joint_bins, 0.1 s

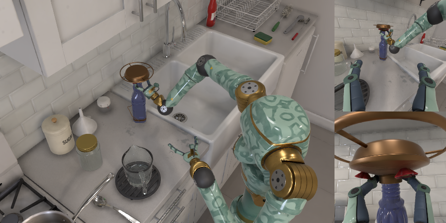R joints 74 75 -120 88 -46 -96 -128, 391 -504 246, 60 -60 53, -71 -71 0, 28, tips 0 -19 96, 0 19 96. L joints 22 20 -57 127 -134 33 -102, 261 -143 224, 21 -98 -7, -98 -21 0, 83, tips 0 50 96, 0 -49 97. Torso joints 524. Camera 439 616 1128, -11 -71 -70, -99 15 1

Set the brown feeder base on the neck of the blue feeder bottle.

126 127 128 127 128 127 129 40 128 128 128 128 128 128 128 128 128 128 128 128 128 255 128 128 128 128 128 128 128
